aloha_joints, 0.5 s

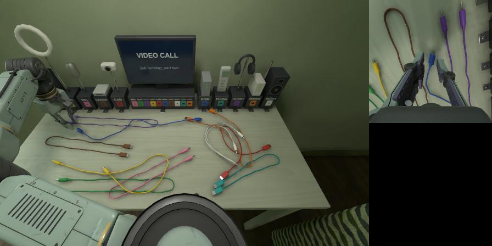R joints -80 95 89 64 -92 -92 -55, 664 481 69, 0 2 -100, 94 -33 -1, 24. Torso joints 607. Base. Head 0 50. Camera 233 0 573, 65 0 -76, 0 -100 0
[-1.388, 1.650, 1.557, 1.119, -1.613, -1.608, -0.967, 0.20, 0.607, 0.000, 0.000, 0.000, 0.002, 0.868]

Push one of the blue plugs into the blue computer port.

[-1.424, 1.587, 1.569, 1.220, -1.579, -1.575, -0.863, 0.20, 0.607, 0.000, 0.000, 0.000, 0.002, 0.867]
